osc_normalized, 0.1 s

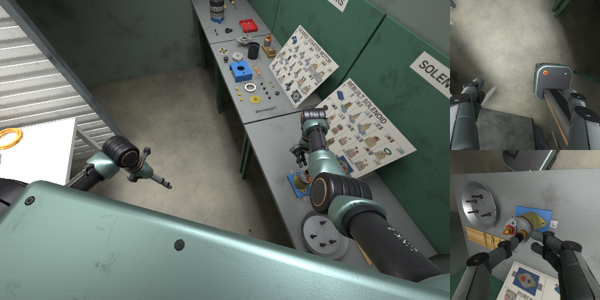R 530 -235 940, -31 -26 -92, 72 57 -40, 18, tips 0 -18 146, 12 17 146, -12 17 147. L 292 360 979, 0 0 -100, 0 -100 0, 126, tips 0 75 145, 12 -74 147, -12 -74 147. Base. Camera 114 20 1660, 49 12 -86, 25 -97 0

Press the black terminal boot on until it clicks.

[0.003, 0.001, 0.014, -0.005, 0.007, 0.005, 0.96, 0.000, 0.000, 0.000, 0.000, 0.000, 0.000, 0.000, 0.000, 0.000, 0.000, 0.000, 0.000, 0.000, 0.000, 0.000, -1.00, 0.000, 0.000, 0.000, 0.000, 0.000, 0.000, 0.000, 0.000, 0.000, 0.000, 0.000, 0.000]
